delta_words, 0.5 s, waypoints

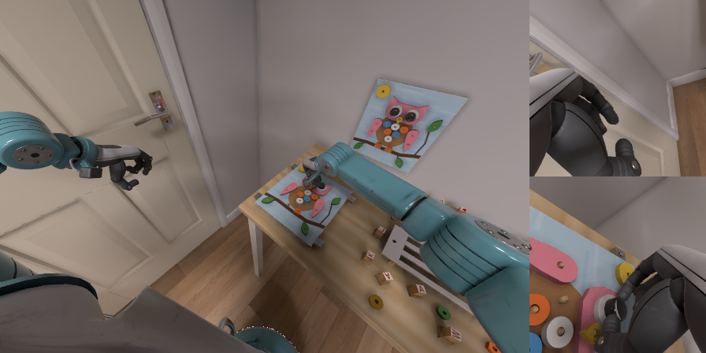R 175 487 454, 18 98 6, -28 -1 96, 11, tips 17 29 106, 18 64 107, 7 44 63. L -337 354 331, 0 100 0, -22 0 -98, 12, tips 17 -28 107, 17 -66 108, 7 -44 74. Base. Head 23 46. Camera 520, 0 72 70, 100 0 0

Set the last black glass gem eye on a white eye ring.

R up 16 away 1 tipaway 0 open 5t499496500i499503500m500500500 L right 0 close 1t500500500i500500500m500500499 B500500500 E500500
